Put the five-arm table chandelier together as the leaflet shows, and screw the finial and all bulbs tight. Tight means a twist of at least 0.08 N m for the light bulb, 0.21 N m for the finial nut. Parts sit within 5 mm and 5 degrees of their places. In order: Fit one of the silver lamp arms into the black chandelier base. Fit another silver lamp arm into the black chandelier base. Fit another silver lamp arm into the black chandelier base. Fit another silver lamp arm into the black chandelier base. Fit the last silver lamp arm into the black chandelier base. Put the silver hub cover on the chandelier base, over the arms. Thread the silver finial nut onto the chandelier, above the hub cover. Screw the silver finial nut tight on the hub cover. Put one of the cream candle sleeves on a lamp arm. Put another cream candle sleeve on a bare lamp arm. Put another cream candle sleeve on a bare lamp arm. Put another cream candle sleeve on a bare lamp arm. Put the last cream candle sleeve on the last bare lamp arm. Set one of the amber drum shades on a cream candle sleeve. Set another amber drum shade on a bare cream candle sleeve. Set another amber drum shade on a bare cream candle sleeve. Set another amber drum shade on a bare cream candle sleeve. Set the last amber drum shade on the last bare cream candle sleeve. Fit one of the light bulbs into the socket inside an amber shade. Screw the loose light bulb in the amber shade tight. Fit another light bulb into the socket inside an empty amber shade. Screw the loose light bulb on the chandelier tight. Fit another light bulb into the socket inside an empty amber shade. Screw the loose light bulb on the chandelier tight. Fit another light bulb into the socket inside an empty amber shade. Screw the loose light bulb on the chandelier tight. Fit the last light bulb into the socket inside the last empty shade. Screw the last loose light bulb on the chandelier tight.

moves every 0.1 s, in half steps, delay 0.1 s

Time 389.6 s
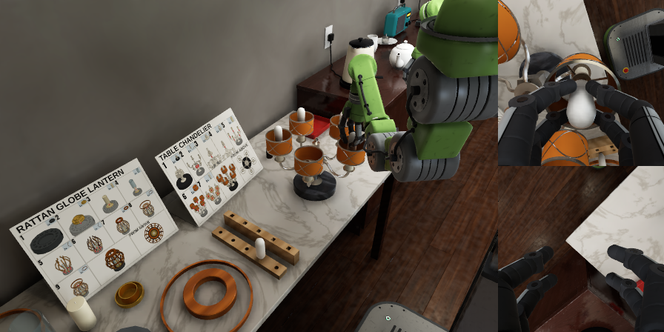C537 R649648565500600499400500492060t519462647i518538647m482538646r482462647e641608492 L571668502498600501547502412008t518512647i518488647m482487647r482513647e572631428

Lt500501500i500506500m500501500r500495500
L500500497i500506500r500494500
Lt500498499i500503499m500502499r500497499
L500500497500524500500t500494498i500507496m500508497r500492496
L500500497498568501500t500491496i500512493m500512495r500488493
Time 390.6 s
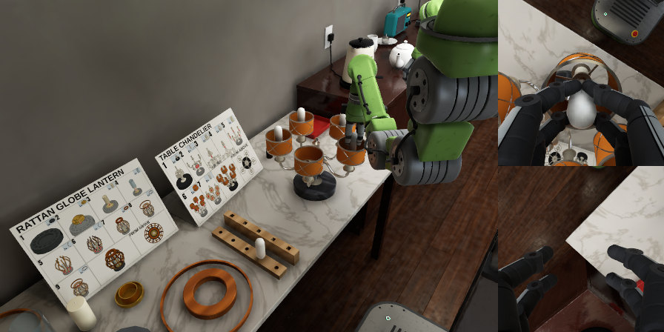C537 R649648565500600499400500492060t519462647i518538647m482538646r482462647e641608492 L571668502498600501467501406000t519508646i518493646m482492646r482508646e573628427

L500498497500610503500
L500498497498610501500
L500498497497610503500
L500498497497610503500
L500498497498610501500
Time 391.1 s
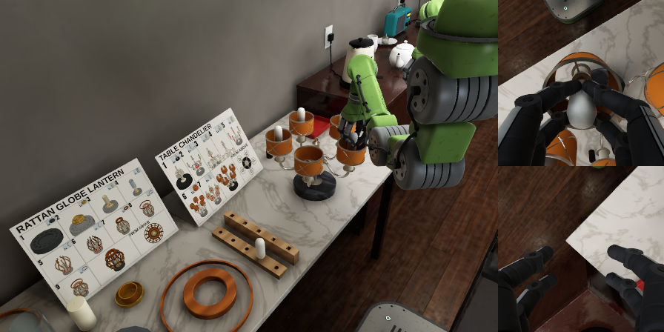C537 R649648565500600499400500492060t519462647i518538647m482538646r482462647e641608492 L571668502498600501402499479000t519508646i518493646m482492646r482508646e573625426

L500498497498610501500
L499498496500610503500
L499500496498610501500
L500498497498610501500
L500498497498610501500
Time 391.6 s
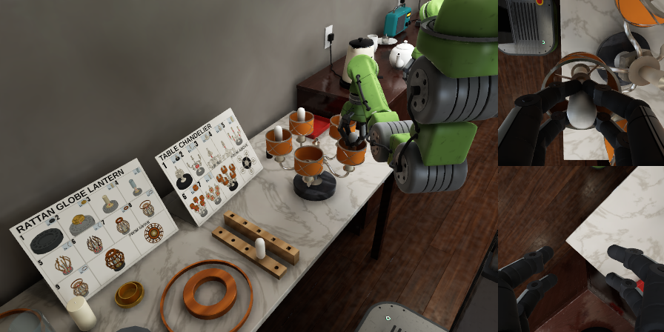C537 R649648565500600499400500492060t519462647i518538647m482538646r482462647e641608492 L571668502498600501431498573000t519508646i518493646m482492646r482508646e573621425

L500498497498610501500
L500498497500610503500
L500498497500610503500
L502500496497610503500
L500498497497610503500
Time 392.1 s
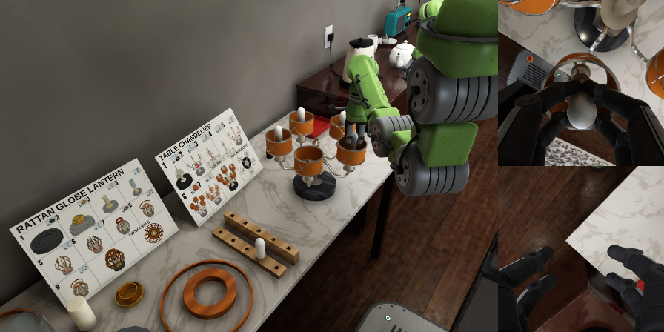C537 R649648565500600499400500492060t519462647i518538647m482538646r482462647e641608492 L571668502498600502526499596000t519508646i518493646m482492646r482508646e573617424

L500498497498610501500
L500498497498610501500t499493497i500512495r500488495
L499498496498610501500
L500498497498608501500
L500498497498610501500
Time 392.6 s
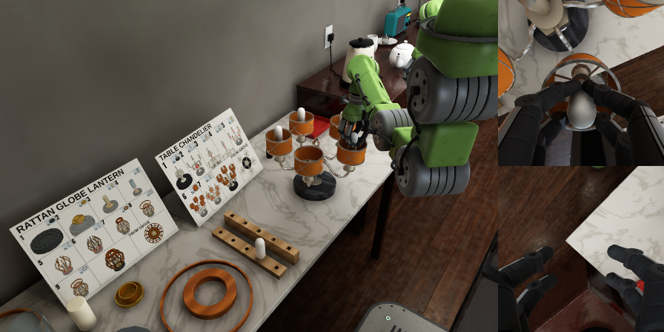C537 R649648565500600499400500492060t519462647i518538647m482538646r482462647e641608492 L571668502498600501596502528000t519508646i518493646m482492646r482509646e573612424

L502498496498610501500
L500498494498586501500t500496498i500507497m500506497r500494497
L500498497500542500500t500501500i500501500m500501500r500500501
L500498497500510500500i500499500m500499500r500501500
Lt500502500i500498500m500498500r500501500
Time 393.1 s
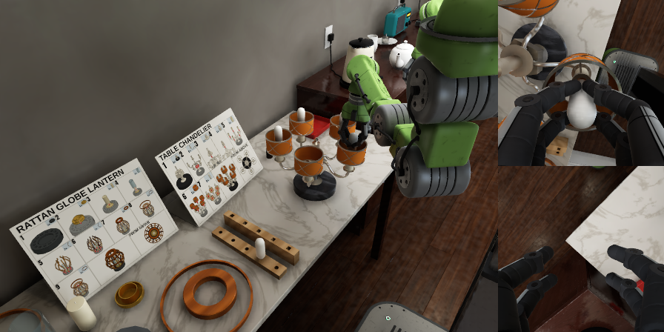C537 R649648565500600499400500492060t519462647i518538647m482538646r482462647e641608492 L571668502498600502587503451001t519509646i518492647m482492646r482510647e573609423

Lt500502500m500498500r500502500
Lt500503500i500497500m500497500r500503500
Lt499507500i500491499m500492500r500508499
Lt499507500i500490499m500491500r500508499
Lt499504501r500506500
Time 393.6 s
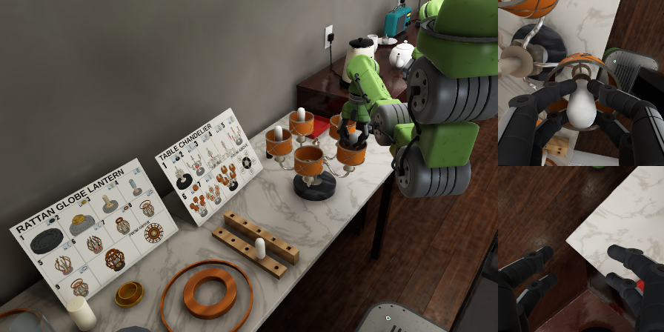C537 R649648565500600499400500492060t519462647i518538647m482538646r482462647e641608492 L571668502498600501587503451014t519515646i518486646m482486646r482515646e573609423

Li500498500m500498500r500501500
hold
Li500502501
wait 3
L502498496502456499500e500496503
L502498496502410499500
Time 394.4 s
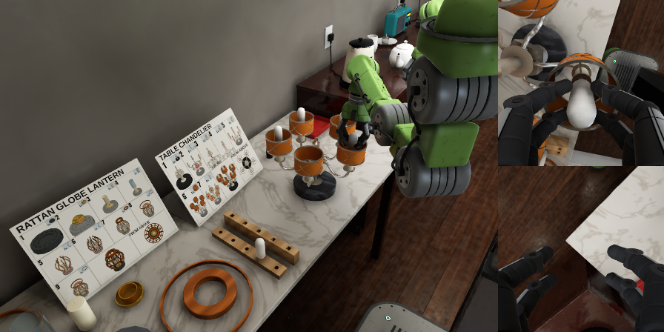C537 R649648565500600499400500492060t519462647i518538647m482538646r482462647e641608492 L571668502498600501587503451019t518518647i518483647m482482646r482518646e573609423

L500498497502392499500
L500500497503390497500
L499498496504390499500
L499498496502390499500
L500498497502390499500
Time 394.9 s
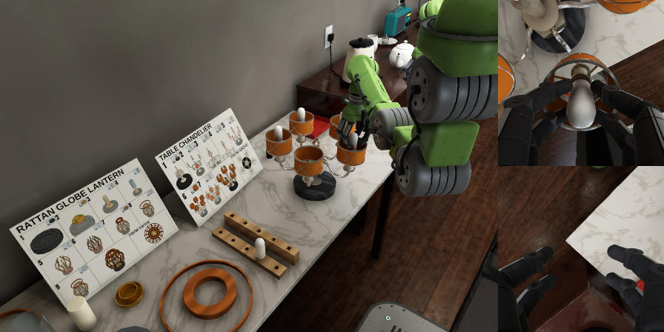C537 R649648565500600499400500492060t519462647i518538647m482538646r482462647e641607492 L571668502498600502591501541019t518518647i518483647m482482646r482518646e573612423

L500498497503390500500
L500498497504390499500
L500498497503390497500
L500500497502390499500
L500500497502390499500e500510506
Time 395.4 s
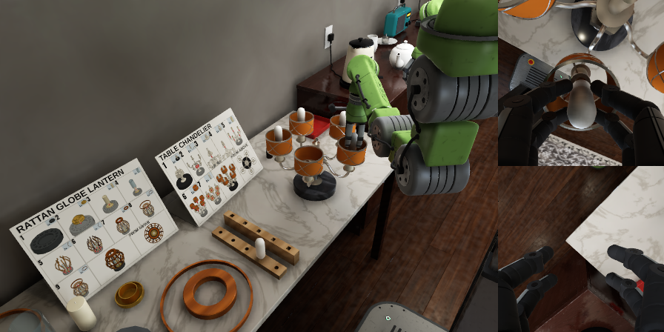C537 R649648565500600499400500492060t519462647i518538647m482538646r482462647e641607492 L571668502498600502513499599019t518518647i518483647m482482646r482518646e573617424

L500500497503390497500
L500498497503390497500
L500498497502392499500
L500498497502392499500
L500498497502390499500
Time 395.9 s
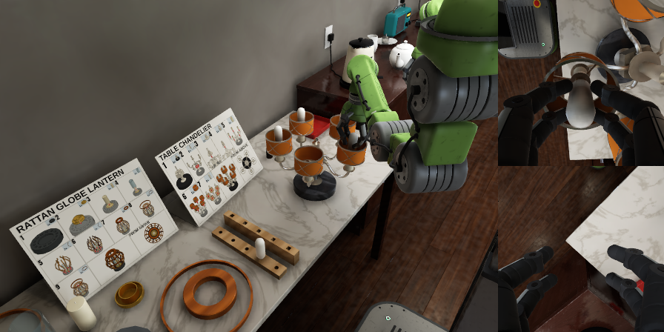C537 R649648565500600499400500492060t519462647i518538647m482538646r482462647e641607492 L571668502498600501422498562019t518518647i518483647m482482646r482518646e573621425

L500498497503390497500
L502500496503390497500
L500498497502390499500
L500498497502390499500
L500498497502390499500
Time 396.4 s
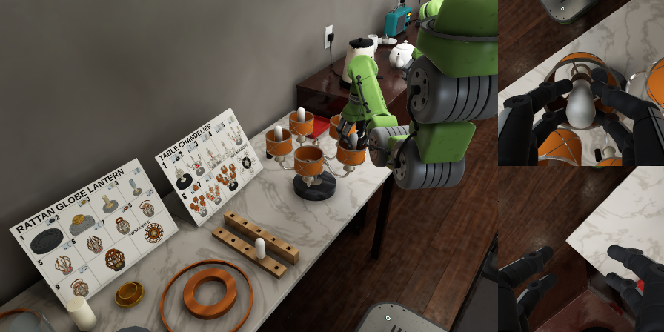C537 R649648565500600499400500492060t519462647i518538647m482538646r482462647e641607492 L571668502498600501406499466019t518518647i518483647m482482646r482518646e573626426

L500500497503390497500
L500498497504390499500
L499498496502390499500
L500498497503392497500t500496500i500503500m500501501r500498501
L500500497503390497500t500494500i500506500m500504501r500496501
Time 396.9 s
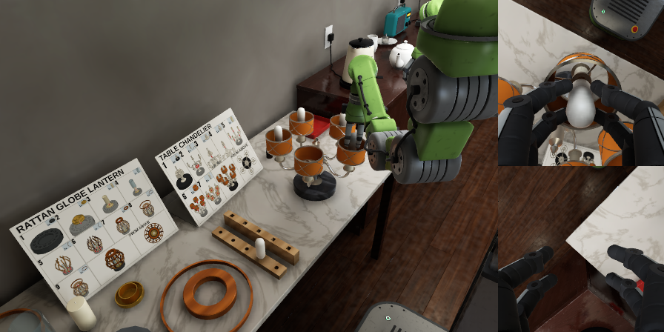C537 R649648565500600499400500492060t519462647i518538647m482538646r482462647e641607492 L571668502498600501480501402019t518518647i518483647m482482646r482518646e573629427

L500498497502398499500t500494499r500495500
L500498497502436499500t500494500i500506500m500506500r500494500
Lt500499500i500506500m500506500r500494500
L499498496500496500500i500506500m500506500r500494500
Li500501499m500506499r500500499
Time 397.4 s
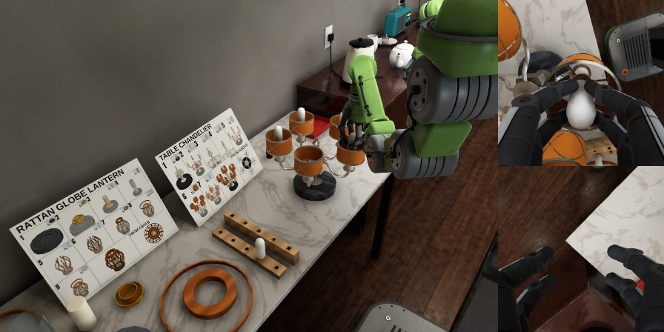C537 R649648565500600499400500492060t519462647i518538647m482538646r482462647e641607492 L571668502498600502548502412005t518511647i518490647m482488647r482512647e573632428

Lm500507499
Lt500495498i500507497m500506497r500492497
L502498496t500492496i500512495m500510495r500487495
L502498496500526500500t500489495i500516493m500514493r500483493
L502498496498568501500m500513494r500485494
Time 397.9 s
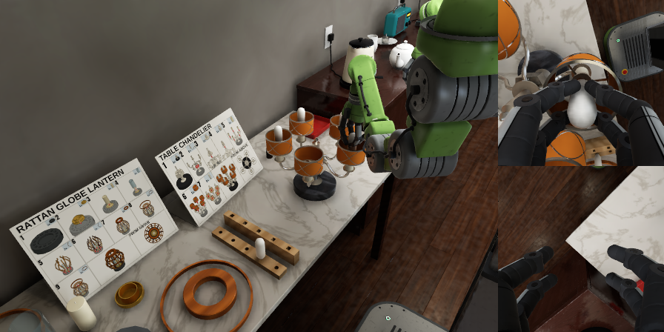C537 R649648565500600499400500492060t519462647i518538647m482538646r482462647e641607492 L571668502498600501548502412002t518510646i518492646m482492647r482510646e572632428

L502498496498598501500t500492497
L502498496498608501500i500514494
L500498497498610501500
L500498497498610501500
L500498497498610501500
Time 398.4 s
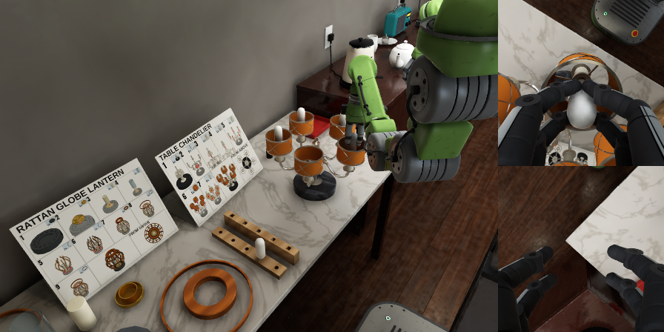C537 R649648565500600499400500492060t519462647i518538647m482538646r482462647e641607492 L571668502498600501467501406000t519508646i518493646m482493646r482509646e573630427

L500498497498610501500
L500498497498610501500
L499498496497610503500
L499498496498610504500
L500500497498610501500
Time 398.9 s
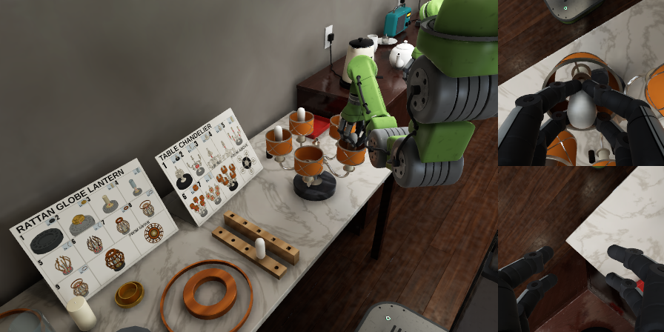C537 R649648565500600499400500492060t519462647i518538647m482538646r482462647e641607492 L571668502498600501402498479000t519508646i518493646m482493646r482509646e572626426

L500498497498610501500
L500498497498610501500
L500500497498610501500
L500500497498610501500
L499498496498610501500
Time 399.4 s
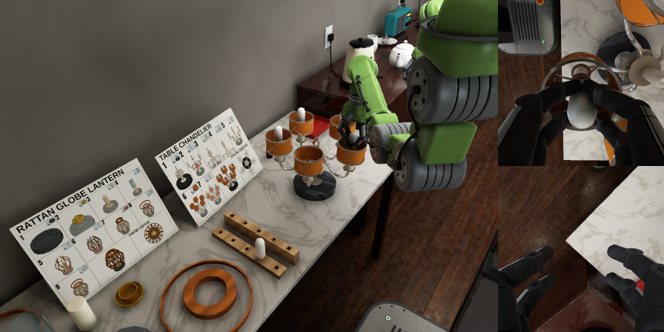C537 R649648565500600499400500492060t519462647i518538647m482538646r482462647e641607492 L571669502498600501431498573000t519508646i518493646m482493646r482509646e573623425

L500498497498610501500
L500498497500610503500
L500500497500610503500
L500500497498610501500
L500498497497610503500
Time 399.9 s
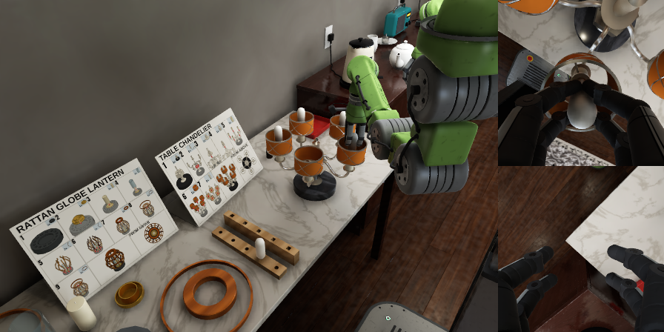C537 R649648565500600499400500492060t519462647i518538647m482538646r482462647e641607492 L571669502498600502526499597000t519508646i518493646m482493646r482509646e573619424

L500498497497610503500
L500498497498610501500
L500498497498610501500
L499498496498610501500
L502498496498610501500
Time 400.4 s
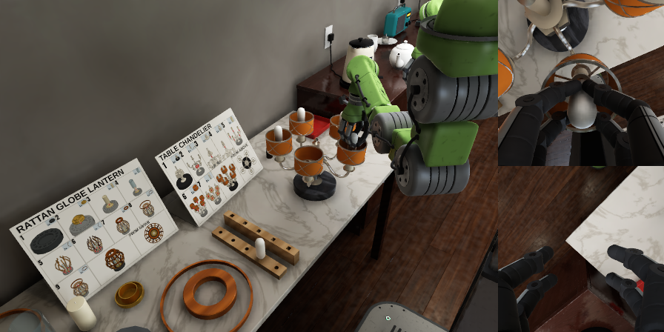C537 R649648565500600499400500492060t519462647i518538647m482538646r482462647e641607492 L571669502498600501596502528000t519508646i518493646m482493646r482509646e573614424

L502498496498608501500
L502498496498586501500t499496498i500507497m500506497r500493497
L500498497500542500500t500501500i500501500m500501500r500500501
Li500499500m500499500r500501500
L499498496500500500500t500502500i500499500m500499500r500501500
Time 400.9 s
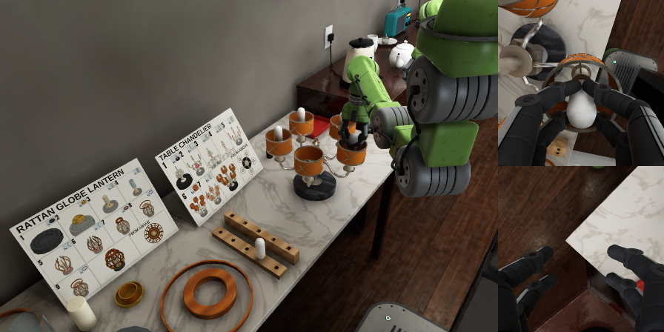C537 R649648565500600499400500492060t519462647i518538647m482538646r482462647e641607492 L571669502498600502587503451001t519509646i518492647m482492646r482509647e573611423

Lt500502500i500498500m500498500r500502500
Lt500503500i500498500m500497500r500503500
Lt499508500i500491499m500491499r500508499
Li500490499m500490499r500508499
Lt499504501i500491499m500493500
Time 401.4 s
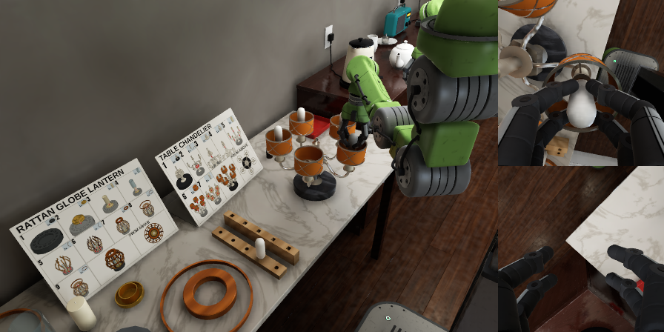C537 R649648565500600499400500492060t519462647i518538647m482538646r482462647e641607492 L571669502498600501587502451010t519514646i518488647m482488646r482513647e573611423

Li500497500m500498500r500502500
Li500501501m500501501r500499501
hold
Lr500499500
Li500501500
hold
L500498497500478500500
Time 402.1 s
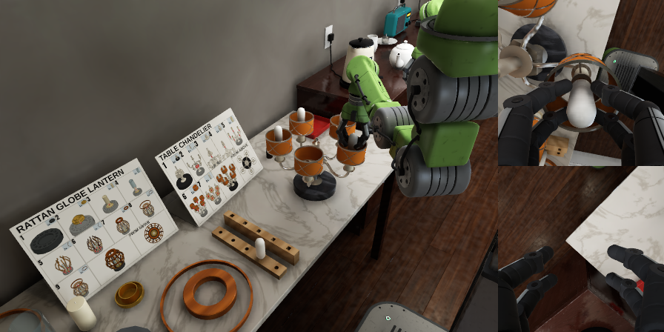C537 R649648565500600499400500492060t519462647i518538647m482538646r482462647e641607492 L571669502498600501587502451019t518518647i518482647m482482647r482517647e573611423

L500498497502438499500
L502498496502408499500
L502500496502398499500
L500498497504398499500
L500498497504398499500
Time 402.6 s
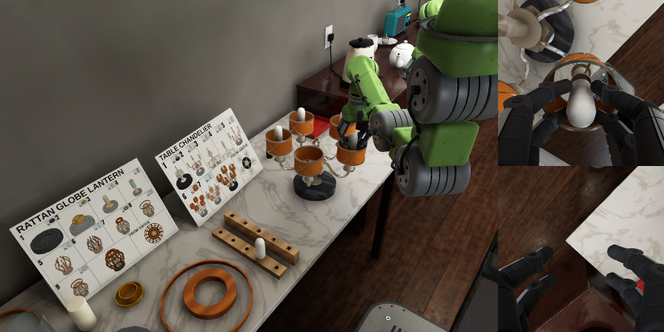C537 R649648565500600499400500492060t519462647i518538647m482538646r482462647e641607492 L571669502498600501600502507019t518518647i518482647m482482647r482517646e573613424

L500498497502398499500
L500498497502398499500
L500498497502400499500
L500500497502398499500
L500500497503398497500
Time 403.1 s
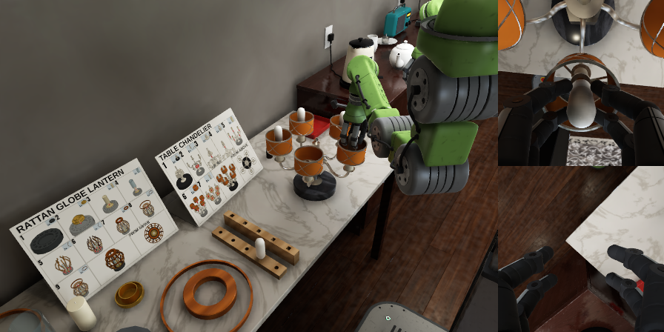C537 R649648565500600499400500492060t519462647i518538647m482538646r482462647e641607492 L571669502498600501553500585019t518518647i518482647m482482647r482517646e573618424

L500498497504398499500
L499498496502398499500t500494500i500506500m500506500r500495500
L500498497502398499500
L500500497502422499500t500494500i500506500m500506500r500495500
L502500496500462500500t500494500i500506500m500501500r500495500
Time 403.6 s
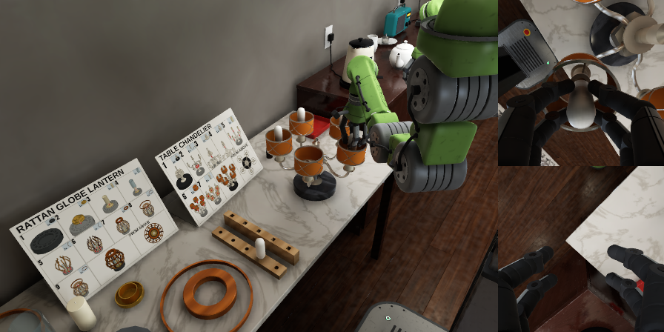C537 R649648565500600499400500492060t519462647i518538647m482538646r482462647e641607492 L571669502498600502461498592011t518513647i518486647m482486647r482514647e573622425

L500500497500490500500t500494499i500506499r500495500
L500498497t500500499i500506499r500495500
Li500506499r500494499
Lr500494499
Lt500495499i500506497m500506498r500494497
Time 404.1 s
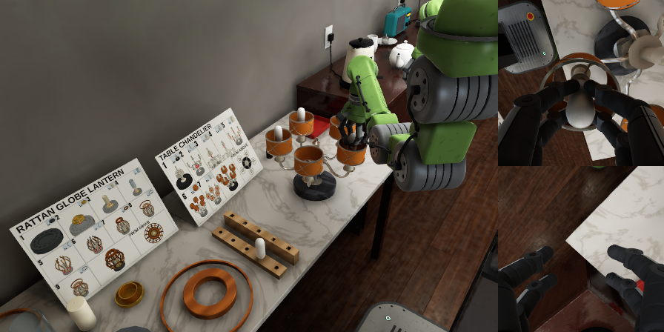C537 R649648565500600499400500492060t519462647i518538647m482538646r482462647e641607492 L571669502498600502446498584003t518510646i518491648m482487647r482510647e573623425

L500500497500526500500t500492498i500511495m500511496r500490495
L500500497498570501500t500490496i500515492m500515493r500485492
L500498497498600501500m500513494
L502498496498612501500i500515493m500512495r500486494
L500498497498612501500t500492497i500513494r500487495
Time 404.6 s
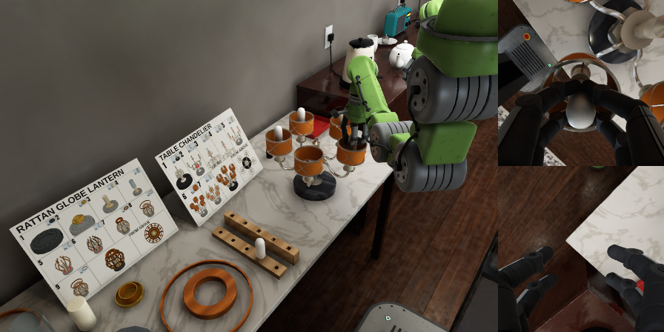C537 R649648565500600499400500492060t519462647i518538647m482538646r482462647e641607492 L571669502498600501487499599000t519507646i518493647m482491646r482508646e573621425

L500498497498612501500i500514494m500512495r500487494
L499498496498614501500
L500498497498612501500
L500498497498612501500
L502498496498614501500
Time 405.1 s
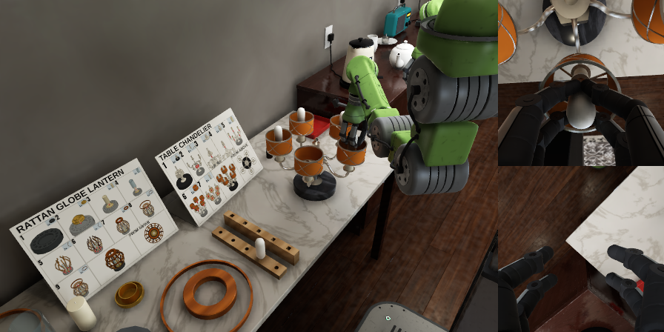C537 R649648565500600499400500492060t519462647i518538647m482538646r482462647e641607492 L571669502498600501579501561000t520506646i518493647m482491646r482508646e572617424

L502498496498614501500
L500498497498612501500
L502498496498596501500
Re500502503 L502496496500568503500t498495498i500516493m500506497r500485494e500480500
L503496497500538500500
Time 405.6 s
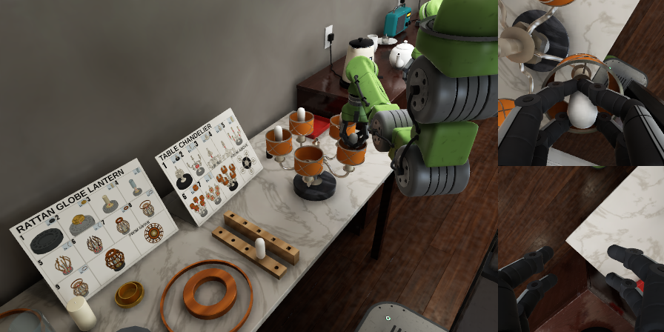C537 R649648565500600499400500492060t519462647i518538647m482538646r482462647e641607492 L571669502498600501594502467000t521501644i518491647m482499643r482509646e572613424

L503496497500516500500
L503496497500506500500
hold
hold
hold
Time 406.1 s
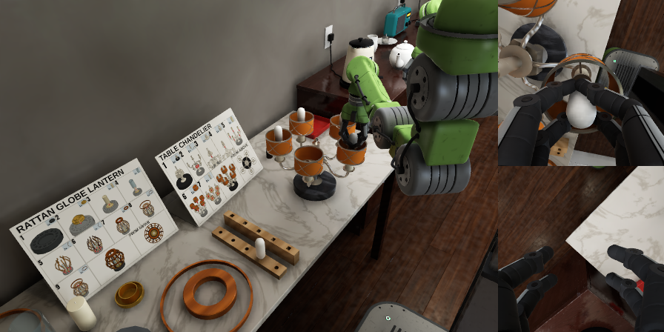C537 R649648565500600499400500492060t519462647i518538647m482538646r482462647e641608492 L571669502498600501587503451000t521500644i518489648m482500643r482510647e573611424

Lt499499499i500510496m500501499r500491496
Lt500499500i500501500m500499500r500499500
Lt500501500i500499500r500501500
Lt499502500i500499500m500498500r500501500
Lt499503500i500500499m500497500r500501499
Lt499504500i500499499m500496500r500502499
Lt498514502i500495498m500487502r500507499
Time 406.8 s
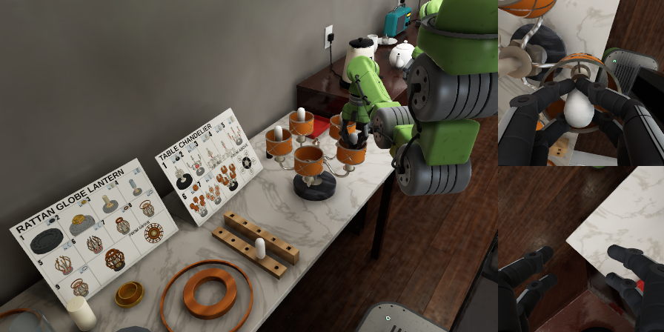C537 R649648565500600499400500492060t519462647i518538647m482538646r482462647e641608492 L571669502498600501587502451000t522501643i518485648m482499643r482513648e573611424

Lt498518502i500494498m500481503r500505499
Lt498518502m500479504
Lt497507501i500500499m500487503
Lt498499501i500502500m500499501r500499500
Lm500504500r500499500
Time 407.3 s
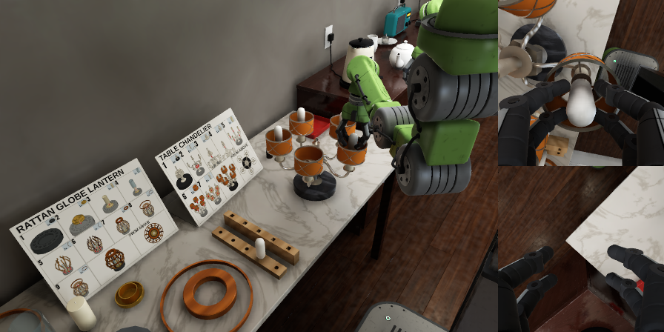C537 R649648565500600499400500492060t519462647i518538647m482538646r482462647e641608492 L571669502498600501587502451025t519521646i518480646m482478646r482518646e573611424

Lt500497500m500504500
hold
hold
L499484496502488499500t500502500i500498500m500498500r500503500
L500468497502476499500
L500454497500464500500
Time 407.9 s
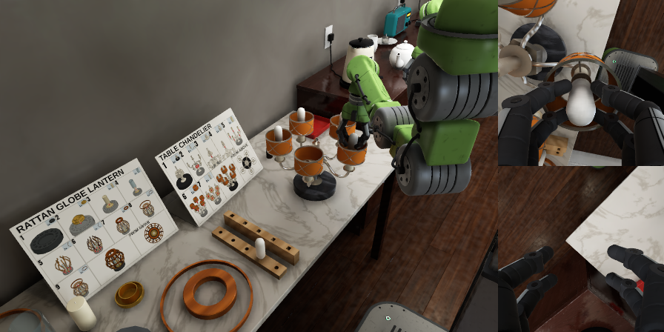C537 R649648565500600499400500492060t519462647i518538647m482538646r482462647e641608492 L571668502498600501588502453020t518518646i518482646m482482647r482518646e573611423

L500444497500458500500
L500444494500464500500
L498448491500472500500
L487464479500474500500
L474480464500470500500
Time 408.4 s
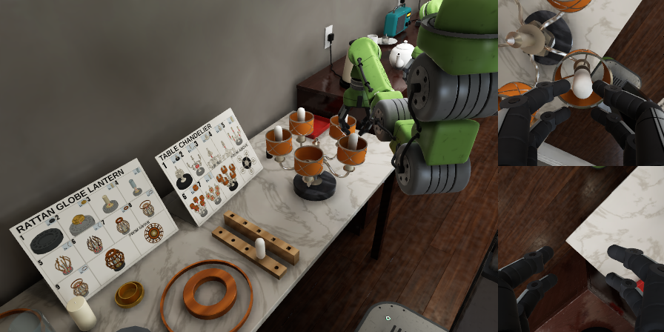C537 R649648565500600499400500492060t519462647i518538647m482538646r482462647e641608492 L571655501498600501599502483024t518520646i518480646m482480646r482520646e572606424

L461506446502458499500
L452528433502444499500e485542446
L443544419499434498500
L437548412499426498500
L434550409499422498500
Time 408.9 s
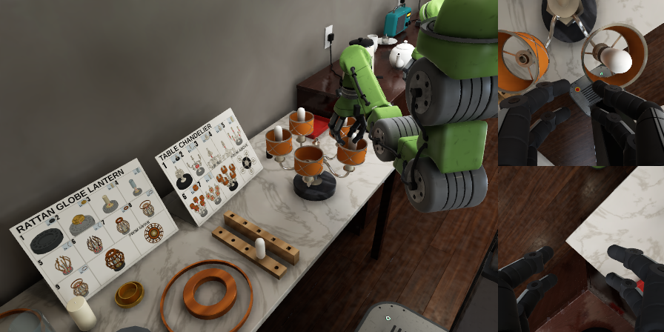C537 R649648565500600499400500492060t519462647i518538647m482538646r482462647e641608492 L560658487499600502596501527024t518520646i518480646m482480646r482520646e569613411

L433554407499422498500
L430554413500424500500
L424556418500422500500
L418554423499420498500
L415554426499420498500
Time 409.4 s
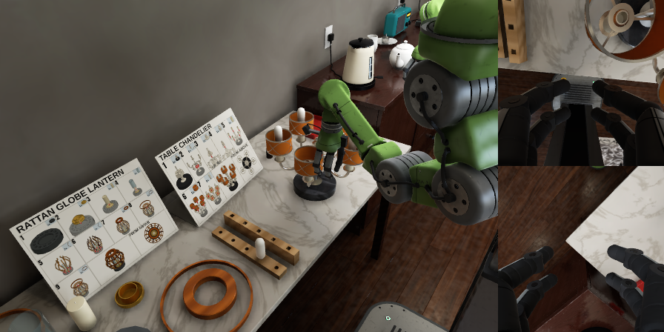C537 R649648565500600499400500492060t519462647i518538647m482538646r482462647e641608492 L541671464499600502554499584024t518520646i518480646m482480646r482520646e568624392

L410554433497422500500
L407554438498422501500
L402552445498422501500
L399552447498422501500
L397552449498422501500
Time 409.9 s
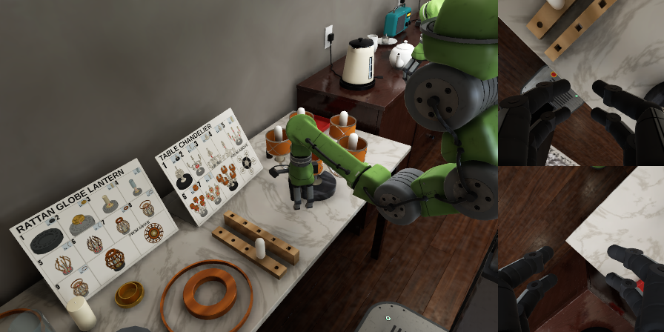C537 R649648565500600499400500492060t519462647i518538647m482538646r482462647e641608492 L517686447500600501484499599024t518520646i518480646m482480646r482520646e566632388

L400552452498424501500
L410546457501432502500
L419540462500442503500
L440530470500454503500
L458520479500468503500
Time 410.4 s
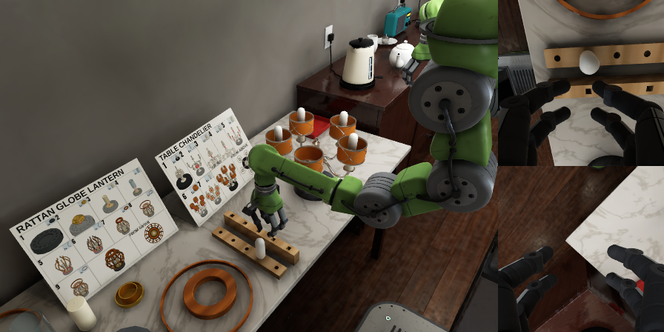C537 R649648565500600499400500492060t519462647i518538647m482538646r482462647e641608492 L493699436501600500427500569024t518520646i518480646m482480646r482520646e556637392

L478508487500484503500
L493502495
hold
L502500499500500500500
hold
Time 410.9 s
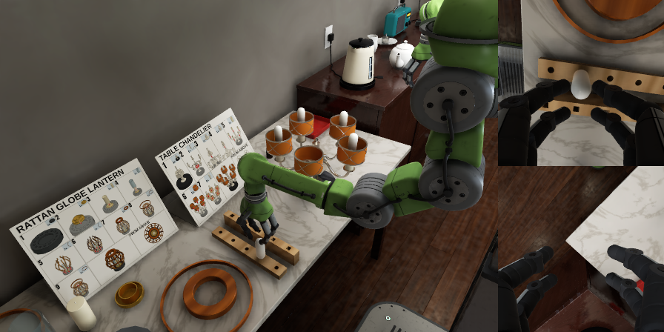C537 R649648565500600499400500492060t519462647i518538647m482538646r482462647e641608492 L487701433500600500418500557024t518520646i518480646m482480646r482520646e553637392

L499502498
L499516498
L502532499
L502546499
L500550500
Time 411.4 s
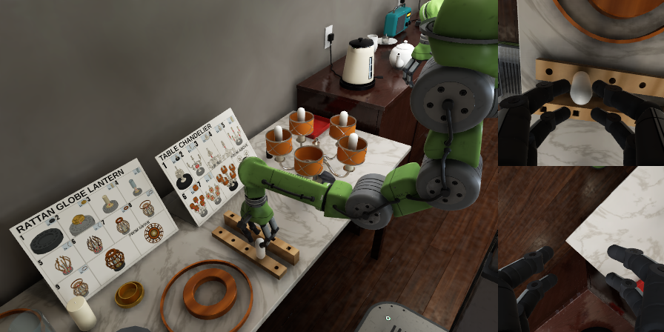C537 R649648565500600499400500492060t519462647i518538647m482538646r482462647e641608492 L487706433500600500418500557024t518520646i518480646m482480646r482520646e552638393

L502544499
L500534497
L500520497
hold
hold
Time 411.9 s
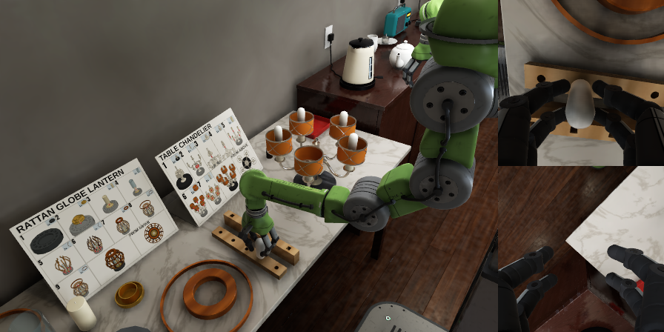C537 R649648565500600499400500492060t519462647i518538647m482538646r482462647e641608492 L487716433500600500418500557024t518520646i518480646m482480646r482520646e551641393

Lt500498500i500502500m500503500r500498500
Lt500495500i500504500m500505500r500495500
Li500504500
Lt500495500i500504500m500505500r500495500
Lt500495500i500504500m500505500r500495500
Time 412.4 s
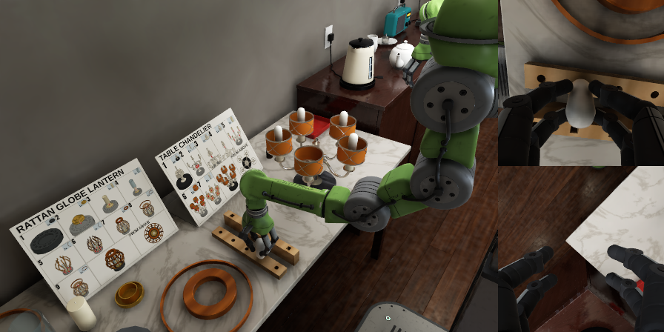C537 R649648565500600499400500492060t519462647i518538647m482538646r482462647e641608492 L487716433500600500418500557016t518515646i518483646m482484647r482516646e552641393

Lt500495500i500504500m500505500r500495500
Lt500495500i500505500m500505500r500495500
Lt500501500i500505500m500505500r500495500
Li500499500m500506500r500495500
Lm500507500r500500499
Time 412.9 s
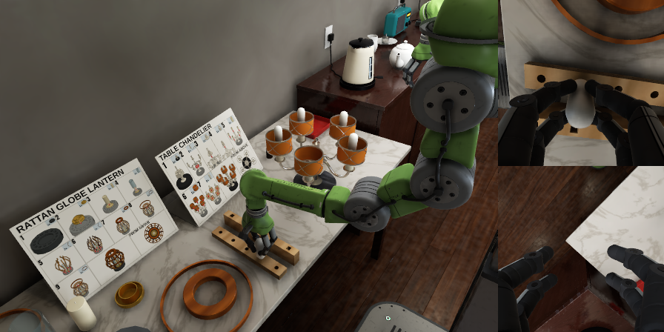C537 R649648565500600499400500492060t519462647i518538647m482538646r482462647e641608492 L487716433500600500418500557008t518512647i518488647m482490647r482510647e552641393

Lt500495498i500505498m500504498r500496498
Lt500491497i500512496m500507496r500492496
Li500512496m500507496r500490496
Lm500507496r500492497
Lm500508496r500492497
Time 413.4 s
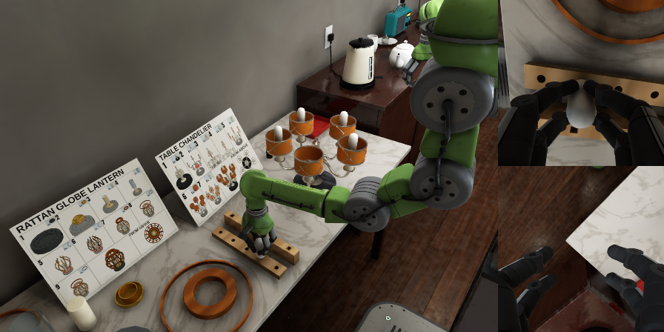C537 R649648565500600499400500492060t519462647i518538647m482538646r482462647e641608492 L487716433500600500418500557004t519510646i518490646m482493646r482507646e552641393

hold
hold
L500482497
L500464497
L502452499
L502444499t499493497i500510496m500509496r500491496
